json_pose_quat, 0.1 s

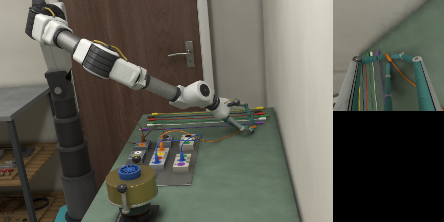R 783 -284 14, 68 35 -64, -57 -30 -76, 19, tips 0 -17 200, 15 6 199, -14 6 199. Base. Camera 517 -1955 664, -3 95 -31, 99 0 -11
{"arm": {"position": [0.783, -0.284, 0.014], "rotation": [0.359, -0.776, 0.470, -0.220], "gripper": 0.019, "thumb": [0.000, -0.017, 0.200], "index": [0.015, 0.006, 0.199], "middle": [-0.014, 0.006, 0.199]}, "base": [0.000, 0.000, 0.000]}

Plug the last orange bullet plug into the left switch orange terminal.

{"arm": {"position": [0.783, -0.284, 0.010], "rotation": [0.358, -0.776, 0.471, -0.219], "gripper": 0.022, "thumb": [0.000, -0.018, 0.200], "index": [0.015, 0.008, 0.200], "middle": [-0.016, 0.009, 0.200]}}
